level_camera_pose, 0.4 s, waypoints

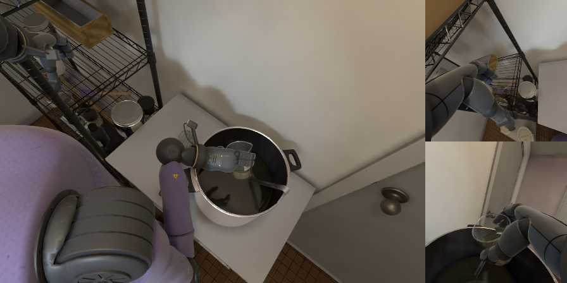R 129 604 263, 62 73 29, 77 -49 -41, 60, tips 17 2 106, 26 78 107, 7 78 107. L -313 432 392, 0 100 0, 9 0 -100, 83, tips 17 11 104, 26 -92 107, 7 -92 107. Camera 916, 8 89 45, 100 -9 0
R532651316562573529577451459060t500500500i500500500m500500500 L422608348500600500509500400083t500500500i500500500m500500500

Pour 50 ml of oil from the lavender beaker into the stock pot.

R536654311567572518573440468046t501523499i500484498m500492500
